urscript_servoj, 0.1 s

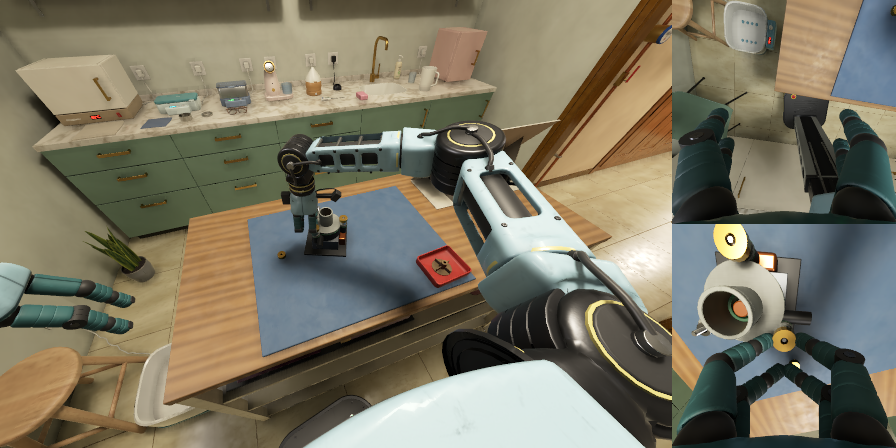R joints 97 35 -105 85 -83 80 75, 533 -170 117, 0 0 -100, -89 45 0, 18, tips 19 -17 130, 19 17 131, -19 6 127, -19 -6 127. L joints 131 62 -104 125 -62 98 -28, 352 213 296, 0 0 -100, 0 -100 0, 112, tips 19 66 131, 19 -66 131, -19 -66 131, -19 66 131. Torso joints 737. Base. Head -28 47. Camera 124 -38 578, 60 -33 -73, -47 -88 0
servoj([1.6951, 0.6182, -1.8293, 1.4774, -1.4550, 1.3976, 1.3070]) # right
rq_move(214) # right
set_thumb([0.019, -0.017, 0.130]) # right
set_index([0.019, 0.017, 0.131]) # right
set_middle([-0.019, 0.006, 0.127]) # right
set_ring([-0.019, -0.006, 0.127]) # right
servoj([2.2868, 1.0908, -1.8076, 2.1828, -1.0747, 1.7151, -0.4809]) # left
rq_move(0) # left
set_thumb([0.019, 0.066, 0.131]) # left
set_index([0.019, -0.066, 0.131]) # left
set_middle([-0.019, -0.066, 0.131]) # left
set_ring([-0.019, 0.066, 0.131]) # left
set_torso([0.737])
set_base([0.000, 0.000, 0.0000])
set_head([-0.4941, 0.8121])

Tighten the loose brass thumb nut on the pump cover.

servoj([1.6948, 0.6163, -1.8281, 1.4766, -1.4528, 1.3996, 1.2996]) # right
rq_move(248) # right
set_thumb([0.019, -0.011, 0.128]) # right
set_index([0.019, 0.006, 0.128]) # right
set_middle([-0.019, 0.002, 0.125]) # right
set_ring([-0.019, -0.002, 0.125]) # right
servoj([2.2862, 1.0916, -1.8080, 2.1823, -1.0754, 1.7151, -0.4821]) # left
set_head([-0.4914, 0.8123])
